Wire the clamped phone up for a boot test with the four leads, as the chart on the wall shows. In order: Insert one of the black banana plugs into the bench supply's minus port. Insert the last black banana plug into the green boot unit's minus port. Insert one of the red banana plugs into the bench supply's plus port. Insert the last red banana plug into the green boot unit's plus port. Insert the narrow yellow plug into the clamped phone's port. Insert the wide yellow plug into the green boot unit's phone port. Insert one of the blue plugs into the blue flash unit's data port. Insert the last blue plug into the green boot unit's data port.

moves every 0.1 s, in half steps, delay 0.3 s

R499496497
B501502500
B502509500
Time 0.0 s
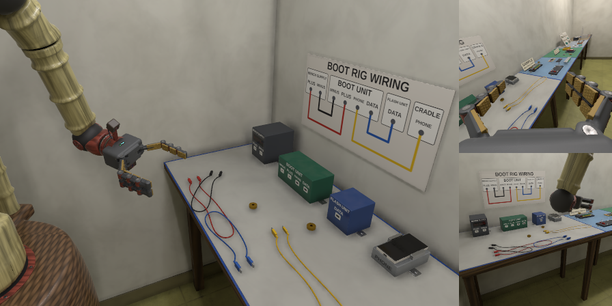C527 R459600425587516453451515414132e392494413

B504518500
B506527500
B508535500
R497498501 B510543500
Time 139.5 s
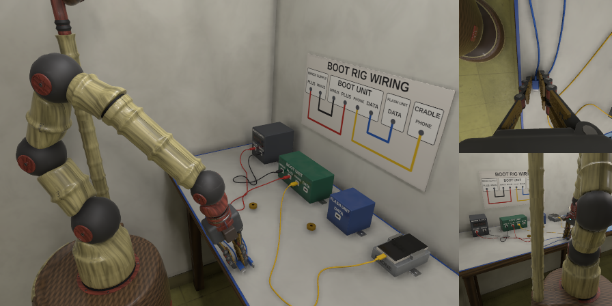C527 R500670422520597511586478545017e406541431

hold
R500502500499500502500
R498502499
hold
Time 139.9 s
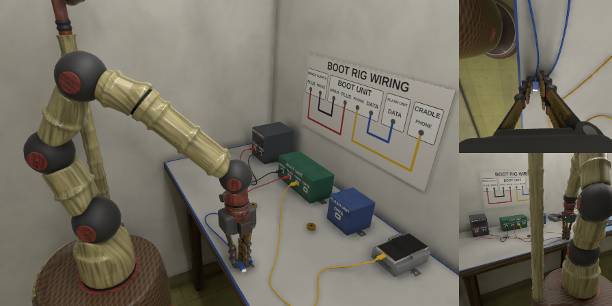C527 R501671423501600501589499546016e416541431

hold
R498492499
R501480498
R506454496
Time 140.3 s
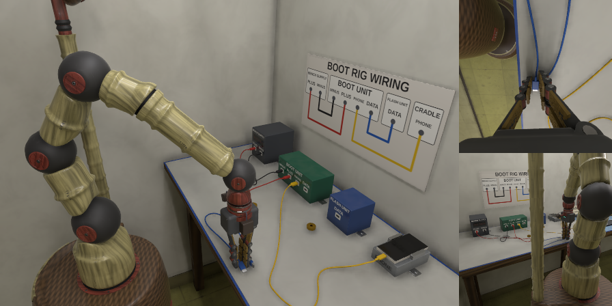C527 R502671423500600500589500546015e417541431

R515432493500498500500
R535416485500492500500
R557414475500486500500
R583418468498480499500
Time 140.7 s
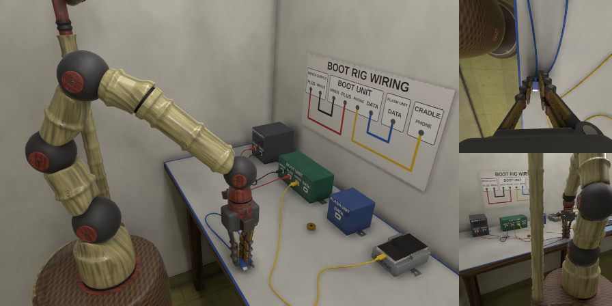C527 R503666423500600500589500546015e414540431

R597422464498474499500
R606426463497468497500
R608426463497464497500
R610428469496460494500
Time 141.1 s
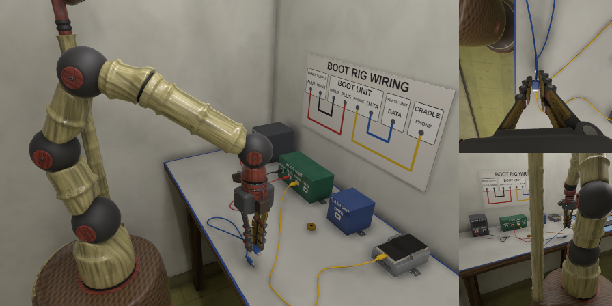C527 R513651419500600500584500554015e419538430

R613434474496458494500
R612442484496452494500
R608450495498448493500
R598466511498444493500
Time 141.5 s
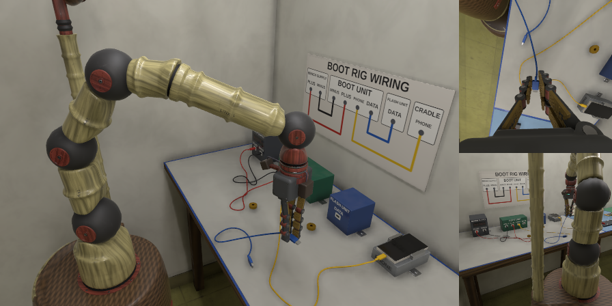C527 R536636412502600498568500573015e434540427

R584482527499440491500
R564506548497438490500
R543526564499438491500
R520550581501440492500
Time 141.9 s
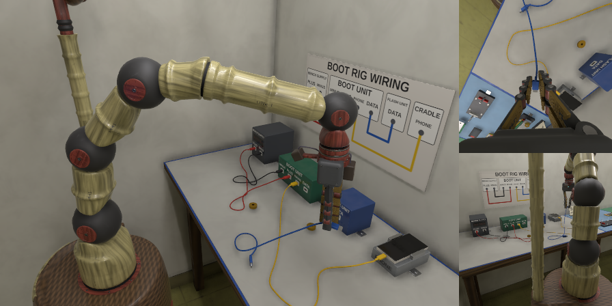C527 R560626411506600498534500594015e453546426

R504566592503442492500
R487578599503446492500
R473582601503452492500
R469584595502460494500
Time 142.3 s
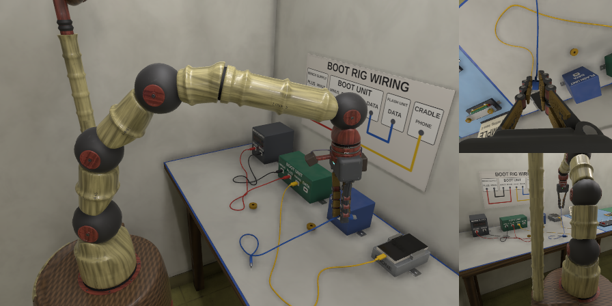C527 R569631422511599501497500600015e457548428

R474580586503466497500
R497572571503476497500
R517562555503484499500
R531542538
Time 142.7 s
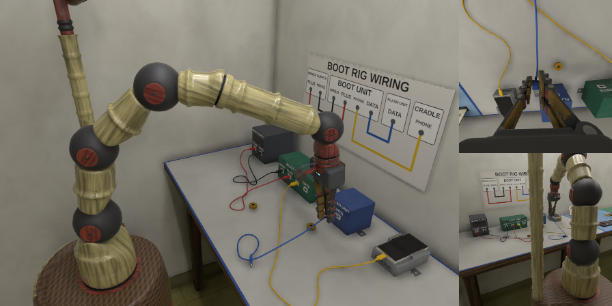C527 R565648442514599506463500593015e454548434

R536524525
R528506516
R516498508
R506496502
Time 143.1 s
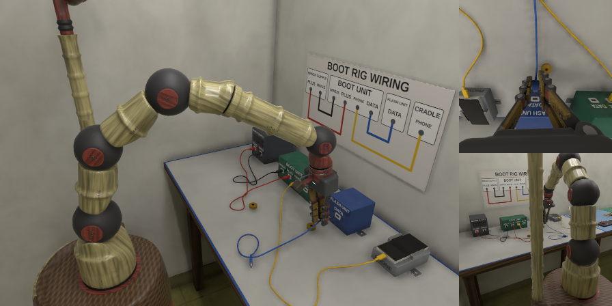C527 R569662455514599508452499588015e463554439

hold
hold
hold
hold
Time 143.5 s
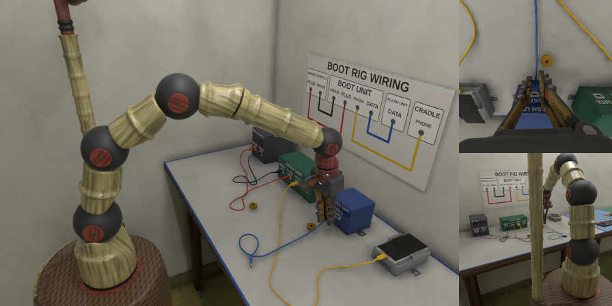C527 R572662457514599509452499588015e465556439

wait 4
R501494498
R503494499500502500500
R506494500
R508496501
R508496503501502498500
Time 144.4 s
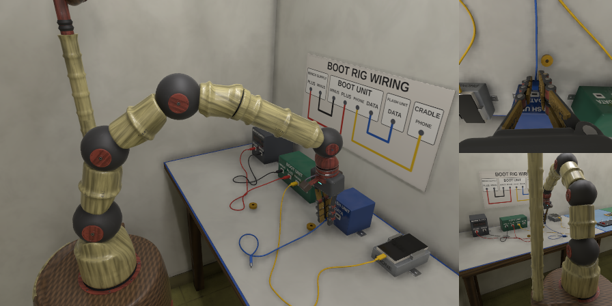C527 R573662457514599509452499588015e465556439

R508496503
R506496502
R508496503
hold
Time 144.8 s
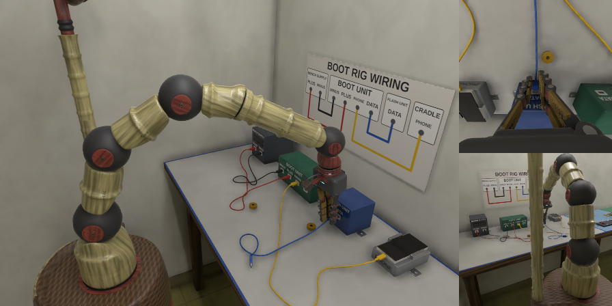C527 R574662458515599508453499589015e466557440

hold
R509496503
R515494505502500494500
R519494507
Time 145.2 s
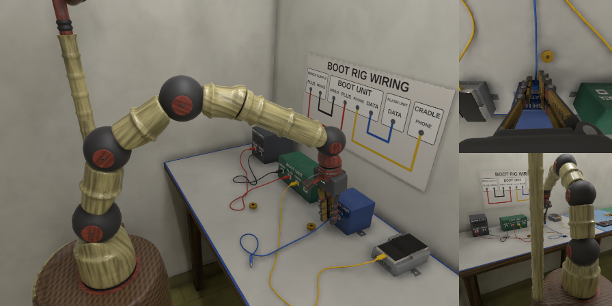C527 R575662458514599508454499589015e467557440

R520492509
R518492508504498495500
hold
hold
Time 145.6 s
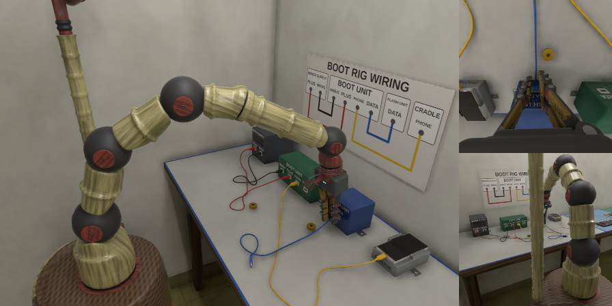C527 R576662458515599508454500589015e468558440

R513492505502500494500
R508494503501500496500
R500494500501500498500
R498494499
R496494499
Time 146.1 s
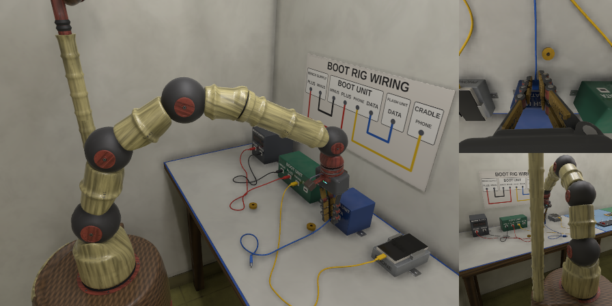C527 R576662458514599508453499588015e469558440

hold
hold
R498496499500498500511
hold
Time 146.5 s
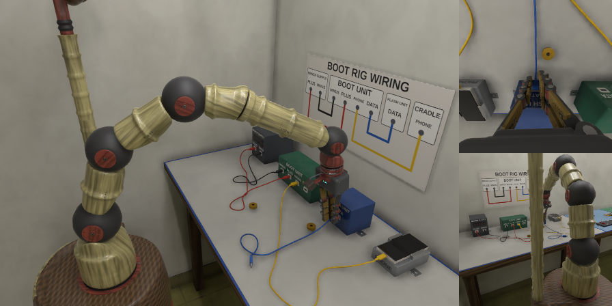C527 R576662458514599508454499589015e468558440

hold
hold
hold
hold
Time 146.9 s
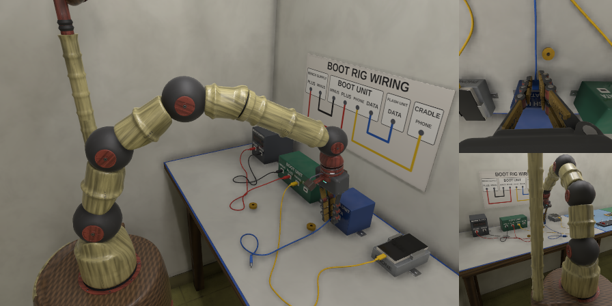C527 R576662458514599508453500588015e468558440

hold
hold
hold
hold
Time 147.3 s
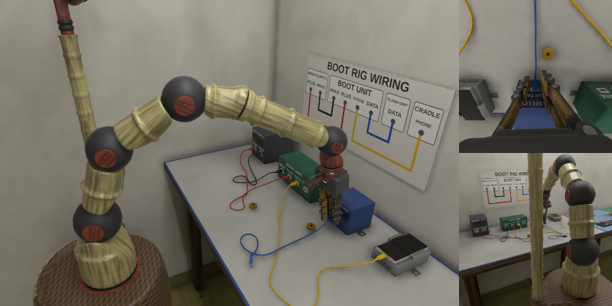C527 R576662459514599508453499588026e468558440

hold
R497496497
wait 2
R498496499
R498494499
R495486496
R489478494500502500491
R477464486503506499500
R463458479503512499500
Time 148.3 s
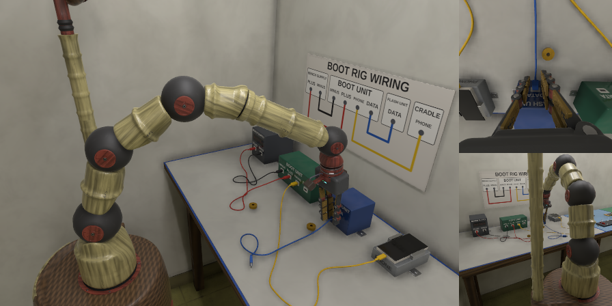C527 R576662458514599508453499588026e468557440

R449462470507524498500
R439476468508538501500
R436490465513550500500
R438496466513554500500
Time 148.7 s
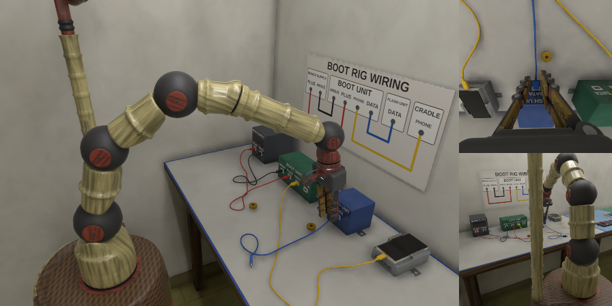C527 R571655455516598509458499591018e459551438

R437500463513556500500
R438500464513556500500
R437500463513556498500
R437498463513556500500
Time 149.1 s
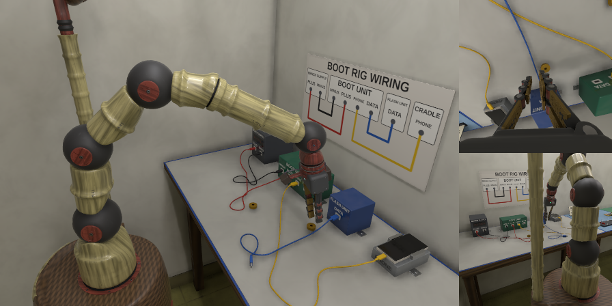C527 R558654449520597511492490599017e446545434

R437498463513556500500
R438498464513556500500
R437500463513556500500
R437498463513556498500
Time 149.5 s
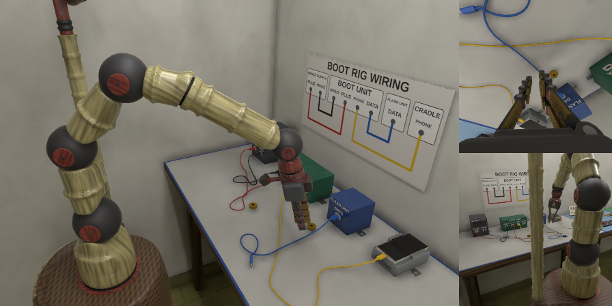C527 R547654442525596511526482595017e435542433

R436500465513556498500
R437498463513556500500
R438500464513556500500
R438500464513556500500
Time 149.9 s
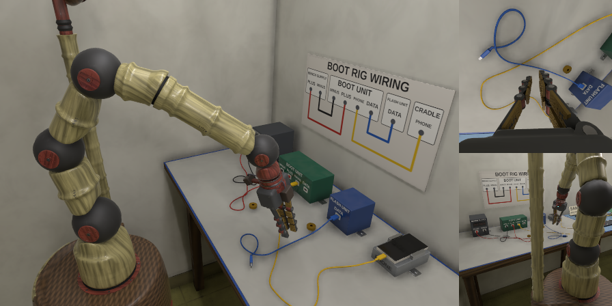C527 R535655435530595509561473575017e421539431

R437500463513556500500
R437498463513556500500
R438502464511552500500
R442510467511546500500
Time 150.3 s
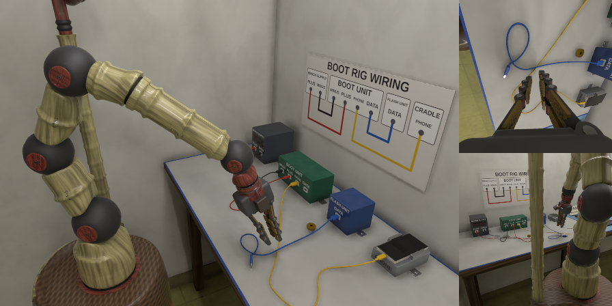C527 R522655428534594506584467542017e408538431

R451520470508532501500
R463526479504518501500
R477524486501508503500
R489514494
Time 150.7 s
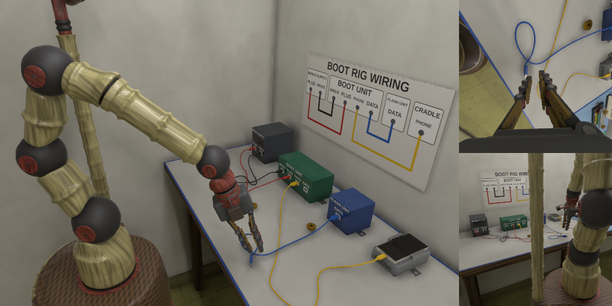C527 R508657420536593501593464503017e394538433

R495506496
hold
R498498499
hold
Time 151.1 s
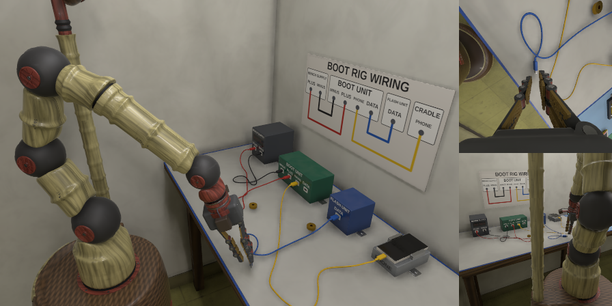C527 R505661418535594500593465497017e394539433

hold
R500498500500500506500
R504498499501500515500
R510500501501500528500
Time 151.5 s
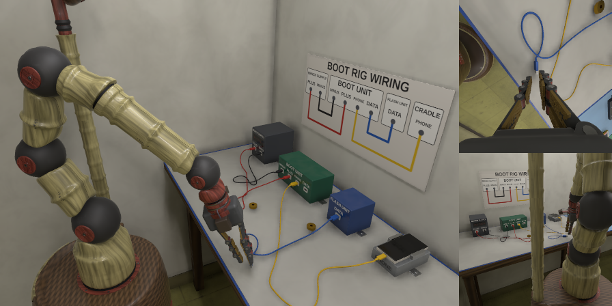C527 R505662418535594500594465497017e395539433

R516502503501502534500
R516502503501502539500
R514502503501500539500
R514500503501500539500
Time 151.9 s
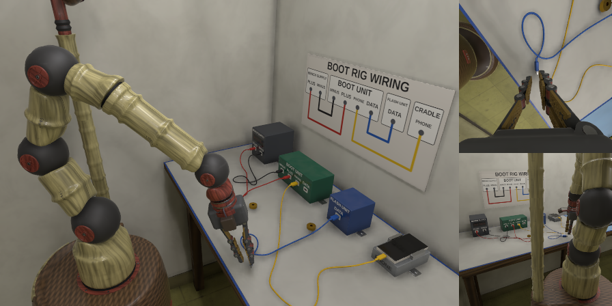C527 R505662418525597500597475497017e402538432

R512502502501500539500
R514500503501500539500
R513502505501500539500
R513502505501502539500
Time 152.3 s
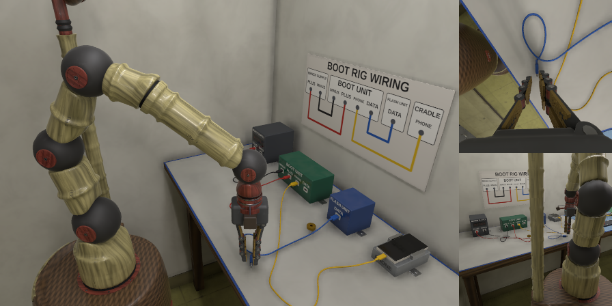C527 R509663419495600501600506496017e427539429

R511506504501502534500
R508514507502500524500
R502520511502500513500
R499516515
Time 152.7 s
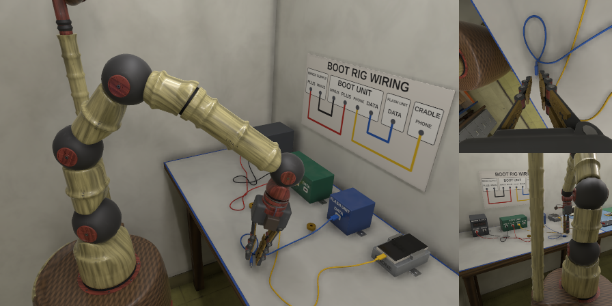C527 R513664420467594502594533496017e447545428

R498508518
R499502521
R499498521500500500500
R501498515
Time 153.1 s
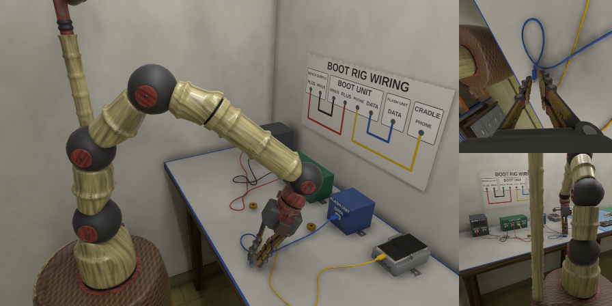C527 R514667423459591503591541496017e453548428

R499498510
R498498506
hold
hold
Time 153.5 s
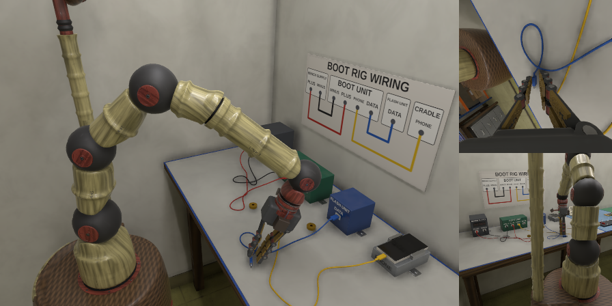C527 R514668427459591502591541496017e453548429

hold
R498498499
R498500499
R498504499
R498506499
R498504499
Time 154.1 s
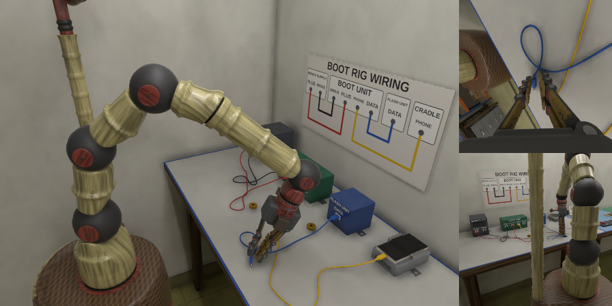C527 R514668428459591502591541496017e453548430

hold
R496502501
R492502499
R489502500
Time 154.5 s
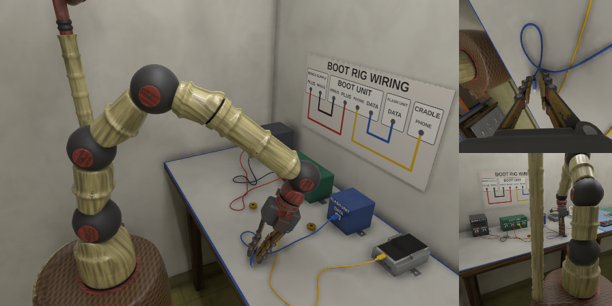C527 R514669428459591502591541496017e454548430

R489502500
R489500500
R488500498
R490498499
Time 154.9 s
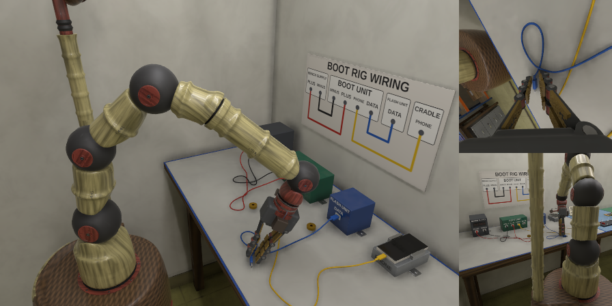C527 R513669428459591502591541496017e453548430

R490500499501500498500
R490500499499498491500
R488500498500500483500
R485500499500500477500
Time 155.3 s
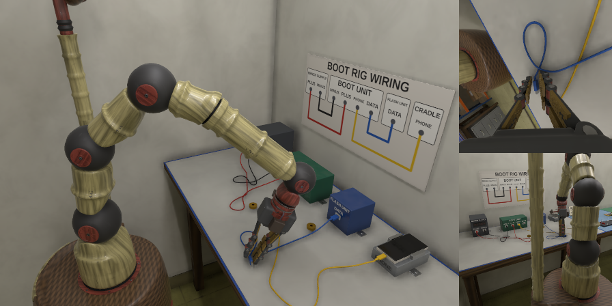C527 R511670428459591502591541496017e452548430

R485502499500500470497
R487502500499500466500
R488504498498500463500
R490506499499500468500
